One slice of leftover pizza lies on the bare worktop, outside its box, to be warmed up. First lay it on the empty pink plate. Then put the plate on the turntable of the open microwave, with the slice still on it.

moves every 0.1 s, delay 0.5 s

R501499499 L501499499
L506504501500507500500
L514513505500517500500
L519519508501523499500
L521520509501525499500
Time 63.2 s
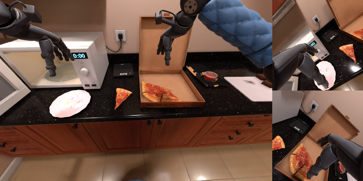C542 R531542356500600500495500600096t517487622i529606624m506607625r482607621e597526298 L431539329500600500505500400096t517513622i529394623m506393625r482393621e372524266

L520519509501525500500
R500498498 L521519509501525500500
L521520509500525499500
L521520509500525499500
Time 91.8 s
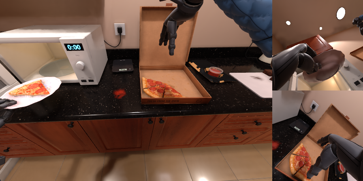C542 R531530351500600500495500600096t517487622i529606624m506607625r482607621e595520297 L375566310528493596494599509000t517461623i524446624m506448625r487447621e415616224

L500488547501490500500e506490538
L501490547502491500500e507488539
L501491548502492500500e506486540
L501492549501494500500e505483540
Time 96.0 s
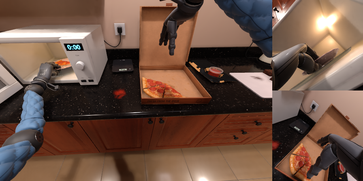C542 R531530351500600500495500600096t517487622i529606624m506607625r482607621e595520297 L366580397493544590502590456000t517462623i524448624m506448624r487448620e405585277

L501495498t500501500i500499500m500499500r500499500
L501495497
L501494495t500500499i500498500m500498500r500498500
L501495492t500500499i500497500m500498500r500497500
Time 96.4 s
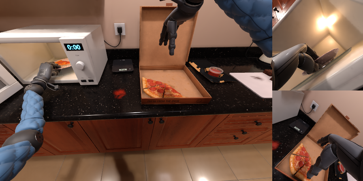C542 R531530351500600500495500600096t517487622i529606624m506607625r482607621e595520296 L367580396493544590502590456000t517462623i524448624m506448624r487448620e405586276

L502496487t500502499i500496500m500496500r500496500
L503497481t500503499i501494500m500492500r499493501
L503496476i500495501r499494501
L503494473t501500500i500496501r500495501
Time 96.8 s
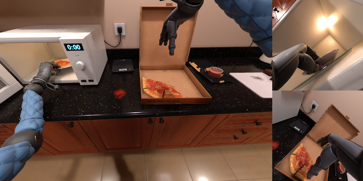C542 R531530351500600500495500600096t517487622i529606624m506607625r482607621e595520296 L367579396493544590502590456002t517466624i524447624m506447624r487448620e405586275

L503490469t501498500m500498501
L504489465t500502500i500495500m500496500r500495500
L505486460t500508500i501490500m500490500r499490500
L505484457t500513500i501486500m500486500r499486500
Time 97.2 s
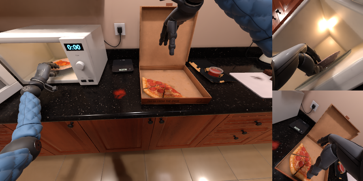C542 R531530351500600500495500600096t517487622i529606624m506607625r482607621e595520296 L367579390492544590502590456013t516471623i525441624m506441624r486441620e403593268

L505483455t500511500i501488500m500488500r499489500
L505483454
L504484456m500498500
L504486462r500499500e505509480
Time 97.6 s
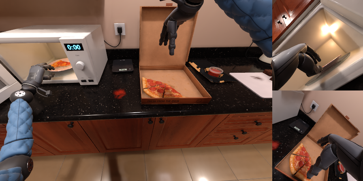C542 R531530351500600500495500600096t517487622i529606624m506607625r482607621e595520297 L368575376492544589502590456018t517471623i525436624m506436624r486436621e399601254

L503491477
L501496492
hold
hold
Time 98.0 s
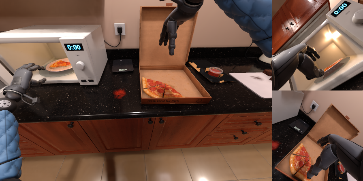C542 R531530351500600500495500600096t517487622i529606624m506607625r482607621e595520297 L370568357492544590502590456044t517483623i526423624m506423624r485423621e400607241

hold
hold
hold
hold
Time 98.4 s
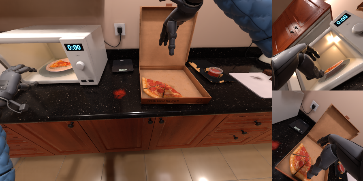C542 R531530351500600500495500600096t517487622i529606624m506607625r482607621e595520297 L371566349492544589502590456045t517484623i526422624m506423624r485422621e401608238

hold
hold
hold
hold
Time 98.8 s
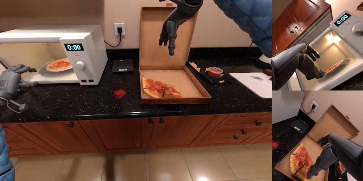C542 R531530351500600500495500600096t517487622i529606624m506607625r482607621e595520297 L371566349493544590502590456045t517484623i526422624m506423624r485422621e401608238

hold
hold
hold
hold
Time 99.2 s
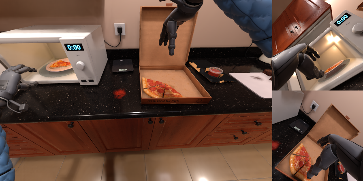C542 R531530351500600500495500600096t517487622i529606624m506607625r482607621e595520297 L371566349493544590502590456045t517484623i526422624m506423624r485422621e401608238

done
